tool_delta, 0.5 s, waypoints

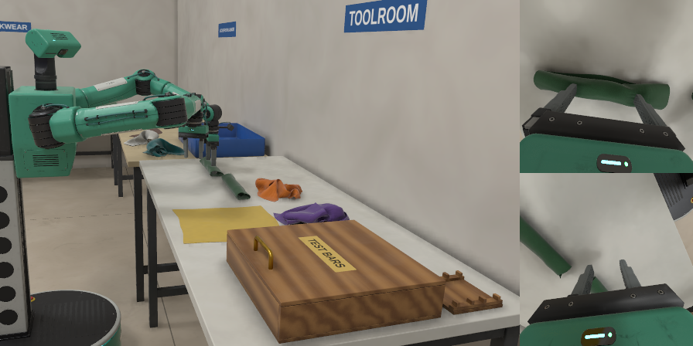R -250 424 1951, 0 100 0, -98 0 17, 50. L -198 485 2149, 0 100 0, 28 0 -96, 110. Base. Camera 1378, 1 24 97, 100 -4 0

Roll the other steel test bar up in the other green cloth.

R499500500 L530500506499500500500 B500500500
